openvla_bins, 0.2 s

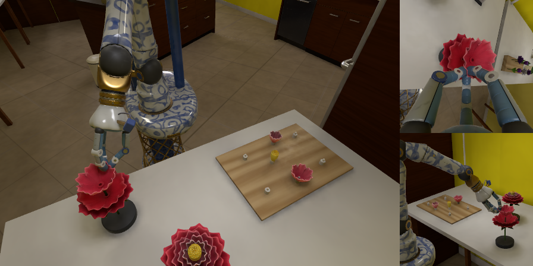R -233 78 531, -14 98 13, -94 -10 -32, 0, tips 0 -7 146, 7 4 147, -6 4 146. Base. Camera 619, -3 -73 -69

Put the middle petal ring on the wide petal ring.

128 128 128 128 128 128 1 128 128 128 128 128 128 128 128 128 128 128 128
